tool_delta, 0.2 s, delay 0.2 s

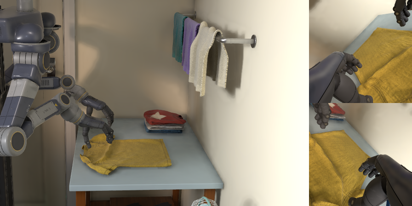R -195 647 1577, 20 98 8, 90 -22 39, 64, tips 15 7 124, 21 87 125, 4 86 126, -13 87 122, -27 89 109. L -212 646 1780, 23 97 -4, -96 23 18, 69, tips 15 -5 125, 21 -90 125, 4 -88 125, -12 -87 122, -27 -90 108. Base. Camera 740, 1 29 96, 100 -5 0

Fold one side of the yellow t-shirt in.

R510516519512500500503t500498500i500501500m500501500r500502500l500503499 L498475520488500500506t500503500i500498500m500496500r500494499l500497499 B500500500
